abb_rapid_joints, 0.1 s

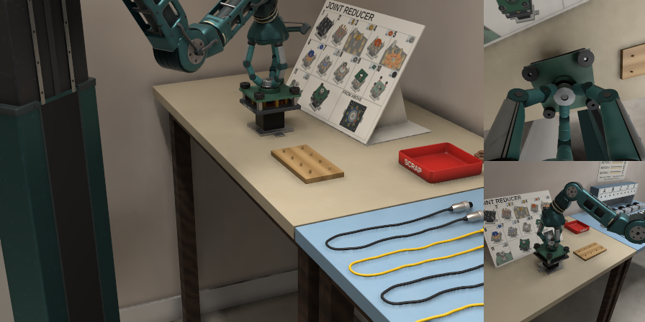R joints -79 26 92 10 -79 166, 156 490 978, 1 -1 -100, 8 -100 1, 28, tips 0 -22 152, 20 11 152, -19 11 152. Torso joints 779. Base. Camera 952 -1066 1477, -46 81 -38, 88 48 -3
MoveAbsJ [-79.2,25.7,91.6,9.8,-79.0,165.8], vmax, fine, tool0;
g_MoveTo 28.2;
Set_thumb [0.0,-22.1,151.6];
Set_index [19.7,11.4,152.1];
Set_middle [-19.3,11.2,151.8];
Set_torso [778.5];
Set_base [0.0,0.0,0.0];

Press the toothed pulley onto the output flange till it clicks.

MoveAbsJ [-79.2,25.8,91.5,9.8,-78.8,165.8], vmax, fine, tool0;
g_MoveTo 13.2;
Set_thumb [0.0,1.6,138.8];
Set_index [-10.2,-5.6,132.1];
Set_middle [9.5,-5.7,132.0];
Set_base [0.1,0.0,0.0];
